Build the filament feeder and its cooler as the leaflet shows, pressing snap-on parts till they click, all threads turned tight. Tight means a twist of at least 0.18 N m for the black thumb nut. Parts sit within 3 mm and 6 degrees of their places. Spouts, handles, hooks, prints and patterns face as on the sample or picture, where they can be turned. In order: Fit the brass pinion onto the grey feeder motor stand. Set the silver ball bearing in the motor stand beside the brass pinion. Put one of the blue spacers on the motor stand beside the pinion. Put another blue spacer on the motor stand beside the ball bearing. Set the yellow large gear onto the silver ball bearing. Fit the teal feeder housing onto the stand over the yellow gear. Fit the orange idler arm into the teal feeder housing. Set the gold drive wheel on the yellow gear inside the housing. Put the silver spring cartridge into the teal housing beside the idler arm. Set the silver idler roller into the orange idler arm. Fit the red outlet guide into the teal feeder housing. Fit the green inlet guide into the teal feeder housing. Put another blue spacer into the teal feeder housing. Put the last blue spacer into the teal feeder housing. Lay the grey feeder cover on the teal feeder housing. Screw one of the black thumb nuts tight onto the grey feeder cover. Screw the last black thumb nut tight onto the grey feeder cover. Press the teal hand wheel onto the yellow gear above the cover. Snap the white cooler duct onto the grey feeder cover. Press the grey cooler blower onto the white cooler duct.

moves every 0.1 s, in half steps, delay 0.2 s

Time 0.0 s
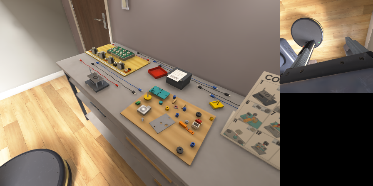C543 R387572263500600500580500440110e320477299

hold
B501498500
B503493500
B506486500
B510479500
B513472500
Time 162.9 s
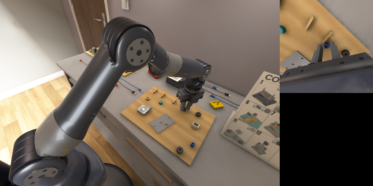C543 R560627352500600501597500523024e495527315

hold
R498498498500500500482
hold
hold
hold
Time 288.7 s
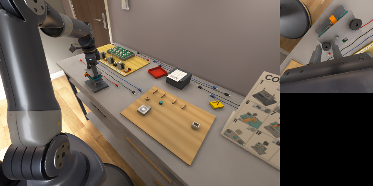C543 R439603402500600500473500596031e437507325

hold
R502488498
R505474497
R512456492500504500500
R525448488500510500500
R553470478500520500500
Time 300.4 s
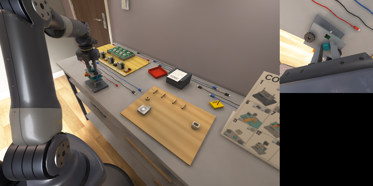C543 R433604409500600500600500500024e434511332

R519460487500502500500
R537454477500506500500
R562472461500510500500
R583496449500512500500
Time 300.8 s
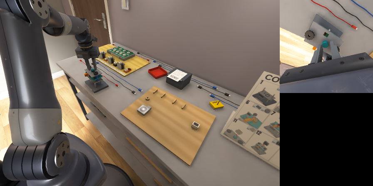C543 R435599408500600499600500499024e435510329

R590508444500514500500
R590510444500514500500
R592512444500514500500
R592514442500514500513
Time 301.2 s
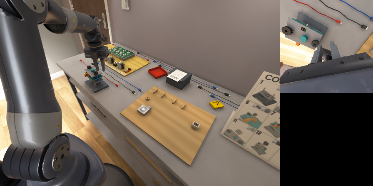C543 R451597398499600500599501490024e441505321

R592514442500514498500
R590514444500514498500
R590516444500514500500
R590516444498514500500
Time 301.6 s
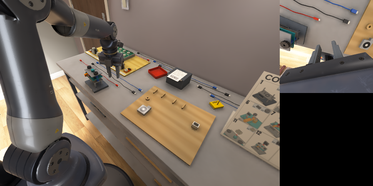C543 R471600386499600500598501479037e447503314

R590516444498514498500
R590516444500514498500
R590516444500514500500
R590518444500514500500
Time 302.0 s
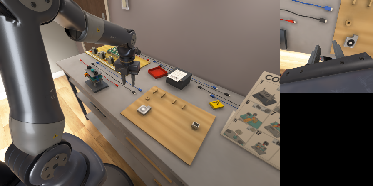C543 R491604373499600500595501469037e453502310

R590518446500514498500
R590518446498514498500
R590518444498514500500
R590518444500514500500
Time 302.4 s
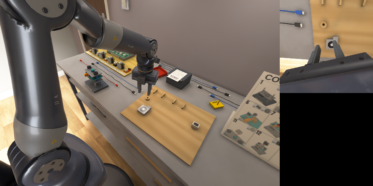C543 R511608361499600501591501459037e461504308

R590518444500514498500
R590518444500514498500
R590518446500514498500
R590518444500514500500
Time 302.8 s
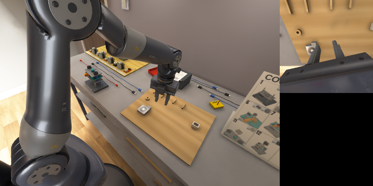C543 R531612348499600500586501449037e472508307

R586518445498514500500
R583518447498514498500
R569514456500510498500
R555512466500508500500
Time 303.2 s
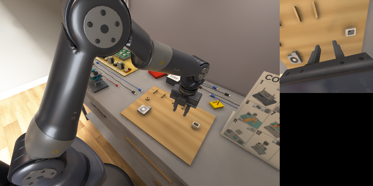C543 R550616336499600500580501440037e485514305

R542508473500506500500
R533506478500506498500
R519502487
hold
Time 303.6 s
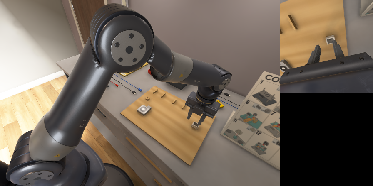C543 R563619328499600501576502435037e494520303

hold
hold
hold
hold
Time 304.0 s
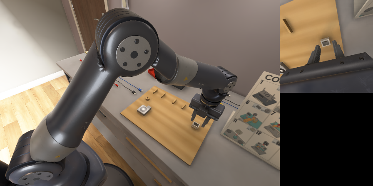C543 R566620326499600501575501434037e495521302

R496498501
hold
R498498502
hold
hold
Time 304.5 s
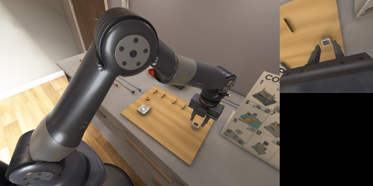C543 R566620326499600501575501434037e495521302

R498516500
R500532500
R500532500
R498524498
R498514498
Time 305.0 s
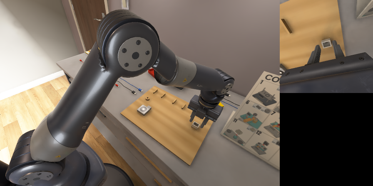C543 R566623327499600501575501434037e496522303

hold
hold
hold
R498498500500500500462
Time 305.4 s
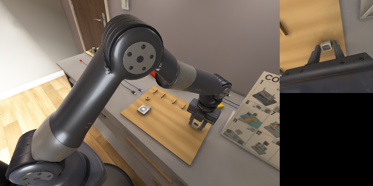C543 R566627327499600501575501434037e497524303

hold
hold
hold
hold
hold
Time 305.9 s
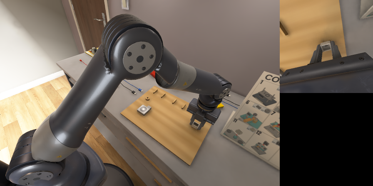C543 R566627327499600501575501434027e497524303

R496494501
R491486504
R475476516500502500500
R449466533
R431464544500502500500
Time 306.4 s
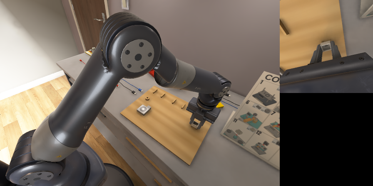C543 R564625327500600500575501434027e496523303

R419466552500502500500
R417470553
R416472555500504502500
R414474555
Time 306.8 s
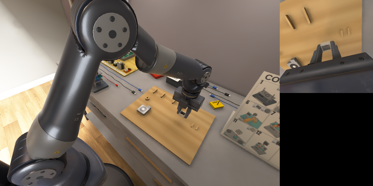C543 R549618338500600500574500432027e486515306

R412476557502502500500
R414476555502502500500
R414478555
R414478557500504502500
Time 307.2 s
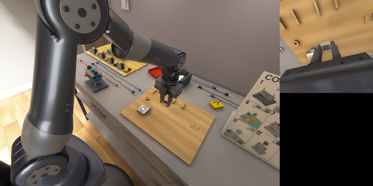C543 R530612351500600500572500431027e474509308

R414478555
R414478555502502500500
R414480555502502500500
R414480557500504500500
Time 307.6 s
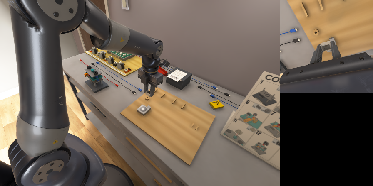C543 R512608363500600500571500429027e463505310

R414480557
R414480557502502502500
R414482555502502502500
R412482555500504500500
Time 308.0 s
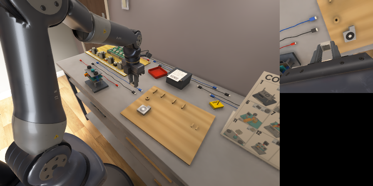C543 R493604377500600500569500428027e455504313

R414482557
R414482555502502502500
R414482557502502502500
R414484555
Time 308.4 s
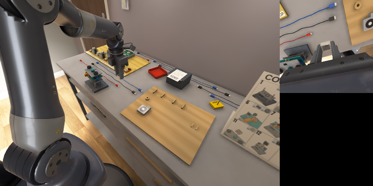C543 R474600389500600500567500426027e449504317

R414486555500504500500
R414488555
R414490555502502502500
R419496554502502502500
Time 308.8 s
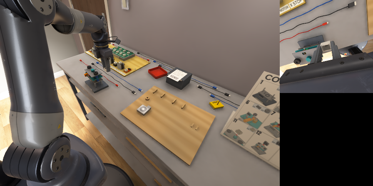C543 R454597402500600500565499424027e443507323

R428504547
R447510535500502500500
R475516516
R493514503
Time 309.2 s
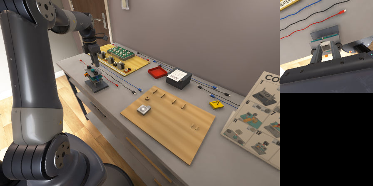C543 R437597414500600500565500424027e436512332

hold
hold
hold
hold
hold
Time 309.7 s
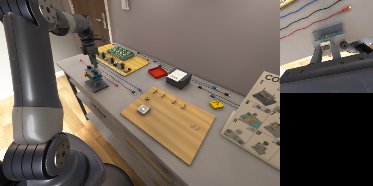C543 R435599415500600500564500423027e435513335

R503498494
R505498495
hold
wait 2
R500508498
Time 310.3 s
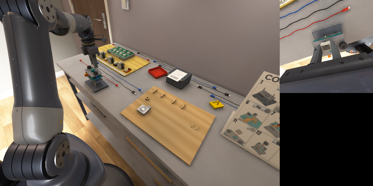C543 R436599415500600500564500423027e435513334

R500516498
R500516498500502500500
R500512498
R500508498
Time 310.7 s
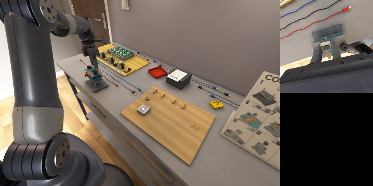C543 R436602415500600500564500423027e435514335

R500506498
hold
hold
R500508498
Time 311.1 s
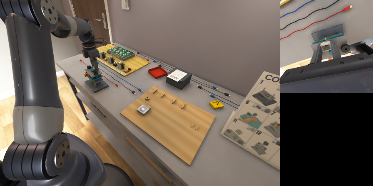C543 R436603415500600500563500423027e435514336

R500516498
R500524498500500502500
R500530498
hold
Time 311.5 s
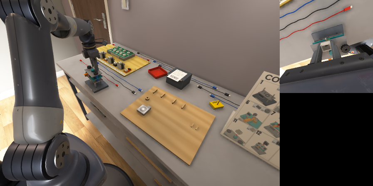C543 R436604415500600500564500423027e435514336

hold
R500522498
R500514498
R501504496
R501498496
R501496496
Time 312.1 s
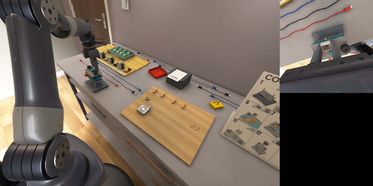C543 R436604415499600500564500423027e435514336

hold
hold
R500496498500500500510
R500496498500500500506
hold
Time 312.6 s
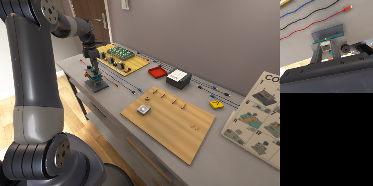C543 R436604415500600500564500423027e435514336

hold
R500492498
R501480496
R505462493
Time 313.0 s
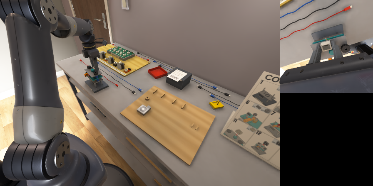C543 R436603415500600500564500423033e435514336

R513442486
R533450468503498496500
R559484444505496493500
R576514431505496493500
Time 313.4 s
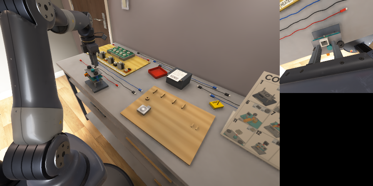C543 R438594413500600500564500423033e436512333

R581524428507496493500
R579528427507496493529
R579530427506496491500
R579530429506494491500
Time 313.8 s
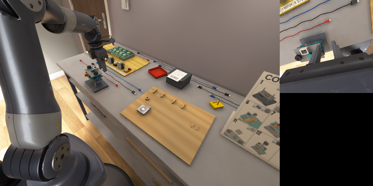C543 R454597399505600506566501425033e440505320

R579530429508494491500
R579532429507496493500
R576534431505496493500
R576534431506496491500
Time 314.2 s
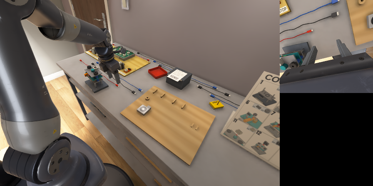C543 R471604383511599511569501428062e443501309

R579534429508496491500
R576534431507496493500
R578534431505496493500
R571530436505496493500
